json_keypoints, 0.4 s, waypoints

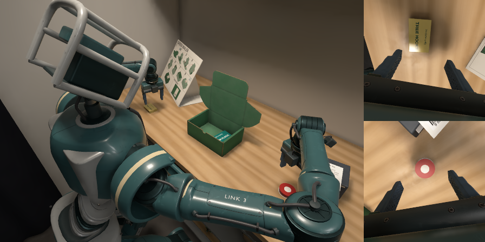R 486 -391 103, 9 -4 -100, -34 -94 1, 89. L 439 375 80, 5 12 -99, 97 -26 1, 84. Base. Camera -88 -502 687, 51 62 -60, 76 -65 -3
{"right": {"points": [475.3, -385.5, 222.7, 504.6, -339.5, 102.8, 467.7, -441.6, 103.8]}, "left": {"points": [433.1, 360.6, 198.6, 489.0, 361.5, 80.3, 388.2, 388.3, 78.9]}, "base": [0.0, 0.0, 0.000]}

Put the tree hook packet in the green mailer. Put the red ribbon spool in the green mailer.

{"right": {"points": [474.9, -384.8, 222.3, 504.1, -339.1, 102.2, 467.4, -441.3, 103.5]}, "left": {"points": [428.6, 401.5, 191.0, 482.0, 408.3, 71.7, 378.2, 419.6, 71.6]}, "base": [-0.5, -0.1, 0.000]}
